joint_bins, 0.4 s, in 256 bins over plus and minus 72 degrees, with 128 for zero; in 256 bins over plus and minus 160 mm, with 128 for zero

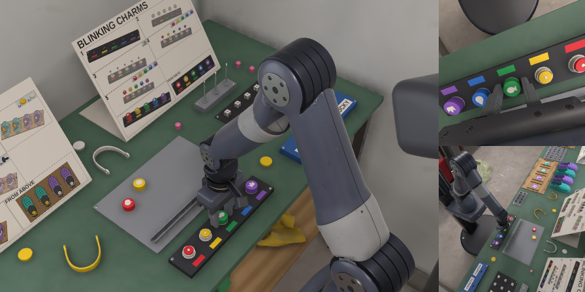R joints 9 40 104 0 37 -5, 434 -57 829, -2 0 -100, 6 100 0, 37. Torso joints 490. Base. Camera -52 570 1874, 43 -55 -71, -79 -62 0

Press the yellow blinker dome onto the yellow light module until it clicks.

127 124 123 128 137 129 87 128 128 128 128
